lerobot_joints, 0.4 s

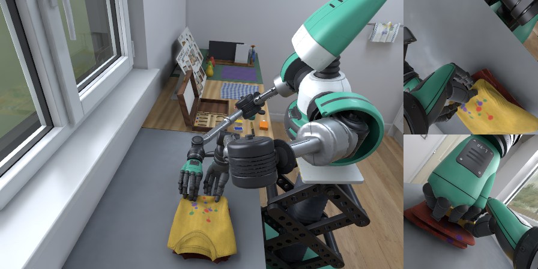R joints 49 20 -70 80 131 -34 -94, 432 171 71, 4 70 -72, -4 72 70, 2, tips 17 37 124, 22 54 127, 7 53 127, -13 48 123, -28 49 109. L joints 106 41 -123 127 69 -71 -4, 350 163 69, 16 69 -71, -3 72 70, 2, tips 18 -35 125, 24 -52 125, 7 -52 126, -13 -48 122, -27 -49 109. Torso joints 235. Base. Camera 356 834 783, 7 -83 -56, -99 -11 4
{"right_j1.pos": 48.8, "right_j2.pos": 19.5, "right_j3.pos": -70.0, "right_j4.pos": 79.9, "right_j5.pos": 131.0, "right_j6.pos": -34.3, "right_j7.pos": -94.3, "right_grip.pos": 2, "right_thumb_x.pos": 16.9, "right_thumb_y.pos": 37.1, "right_thumb_z.pos": 124.3, "right_index_x.pos": 21.9, "right_index_y.pos": 54.0, "right_index_z.pos": 126.5, "right_middle_x.pos": 6.6, "right_middle_y.pos": 53.2, "right_middle_z.pos": 126.9, "right_ring_x.pos": -12.6, "right_ring_y.pos": 48.1, "right_ring_z.pos": 122.5, "right_little_x.pos": -28.0, "right_little_y.pos": 49.1, "right_little_z.pos": 109.4, "left_j1.pos": 106.3, "left_j2.pos": 40.5, "left_j3.pos": -123.4, "left_j4.pos": 126.7, "left_j5.pos": 69.0, "left_j6.pos": -70.6, "left_j7.pos": -4.1, "left_grip.pos": 2, "left_thumb_x.pos": 17.5, "left_thumb_y.pos": -34.8, "left_thumb_z.pos": 124.9, "left_index_x.pos": 23.6, "left_index_y.pos": -52.5, "left_index_z.pos": 125.3, "left_middle_x.pos": 7.5, "left_middle_y.pos": -51.6, "left_middle_z.pos": 126.1, "left_ring_x.pos": -12.9, "left_ring_y.pos": -47.6, "left_ring_z.pos": 121.6, "left_little_x.pos": -27.3, "left_little_y.pos": -49.3, "left_little_z.pos": 109.0, "t1.pos": 234.7, "forward.pos": 0.0, "left.pos": 0.0, "turn_left.pos": 0.0}

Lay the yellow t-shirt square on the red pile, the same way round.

{"right_j1.pos": 48.4, "right_j2.pos": 19.8, "right_j3.pos": -69.1, "right_j4.pos": 78.6, "right_j5.pos": 131.6, "right_j6.pos": -37.7, "right_j7.pos": -95.9, "right_grip.pos": 0, "right_thumb_x.pos": 20.1, "right_thumb_y.pos": 71.8, "right_thumb_z.pos": 106.6, "right_index_x.pos": 19.0, "right_index_y.pos": 32.3, "right_index_z.pos": 116.6, "right_middle_x.pos": 4.6, "right_middle_y.pos": 40.4, "right_middle_z.pos": 119.7, "right_ring_x.pos": -12.3, "right_ring_y.pos": 46.7, "right_ring_z.pos": 121.9, "right_little_x.pos": -27.6, "right_little_y.pos": 49.6, "right_little_z.pos": 109.4, "left_j1.pos": 105.0, "left_j2.pos": 38.1, "left_j3.pos": -122.4, "left_j4.pos": 125.2, "left_j5.pos": 69.1, "left_j6.pos": -71.0, "left_j7.pos": -1.2, "left_grip.pos": 0, "left_thumb_x.pos": 20.0, "left_thumb_y.pos": -72.2, "left_thumb_z.pos": 106.4, "left_index_x.pos": 19.9, "left_index_y.pos": -35.5, "left_index_z.pos": 116.2, "left_middle_x.pos": 5.3, "left_middle_y.pos": -39.8, "left_middle_z.pos": 119.9, "left_ring_x.pos": -12.6, "left_ring_y.pos": -47.4, "left_ring_z.pos": 122.0, "left_little_x.pos": -28.0, "left_little_y.pos": -49.4, "left_little_z.pos": 108.9, "t1.pos": 234.7, "forward.pos": -0.1, "left.pos": 0.0, "turn_left.pos": 0.0}
